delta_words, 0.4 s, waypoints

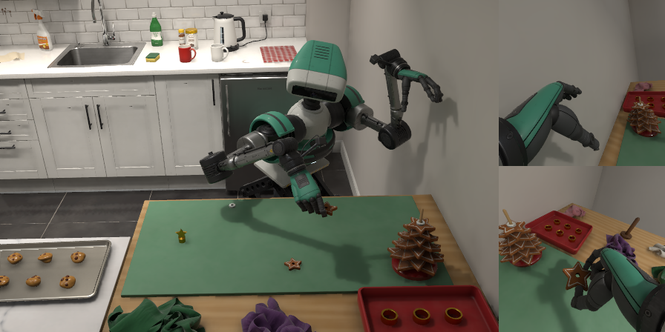R 190 911 1350, 42 91 5, 11 0 -99, 22, tips 17 21 107, 17 71 107, 7 45 64, -10 43 57, -22 41 52. L 527 702 1647, 5 77 -64, -61 53 59, 96, tips 15 12 123, 21 -106 124, 4 -106 125, -12 -107 122, -28 -104 102. Base. Camera 1093, -1 49 87, 100 3 0

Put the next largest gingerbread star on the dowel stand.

R right 104 up 48 near 35 cw 1 close 15t500507498i501492498m500500499r500499500l501500500 L right 0 tipaway 0t500500500 B499500500
